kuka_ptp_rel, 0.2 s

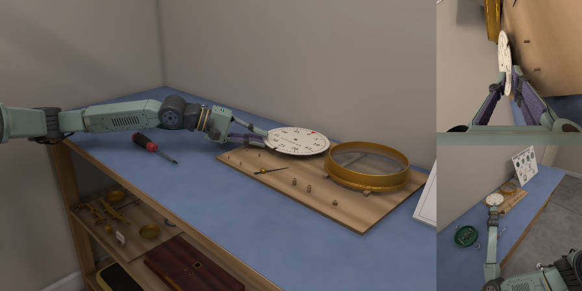R joints -61 68 90 109 122 26 79, 860 -125 38, 71 -64 -31, -22 21 -95, 12. Torso joints 618. Base. Camera 200 -767 444, 56 71 -42, 77 -63 -3

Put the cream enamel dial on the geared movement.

PTP_REL {A1 -0.08, A2 -0.83, A3 0.05, A4 -0.39, A5 0.16, A6 -2.00, A7 0.59}
GRIP(11.9)
